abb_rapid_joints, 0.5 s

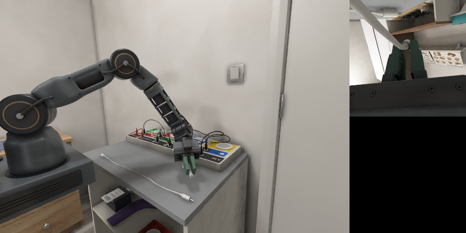R joints 25 57 90 -60 72 -33, 403 -334 858, -56 -64 -52, 75 -66 1, 11. Torso joints 512. Base. Camera -15 -639 1140, 74 65 -18, 66 -75 -3
MoveAbsJ [25.4,56.9,89.6,-59.7,72.1,-33.2], vmax, fine, tool0;
g_MoveTo 11.4;
Set_torso [511.9];
Set_base [0.0,0.0,0.0];

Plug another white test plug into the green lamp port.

MoveAbsJ [21.9,49.7,91.9,-49.5,70.2,-32.5], vmax, fine, tool0;
g_MoveTo 0.0;
Set_base [0.1,0.0,0.0];
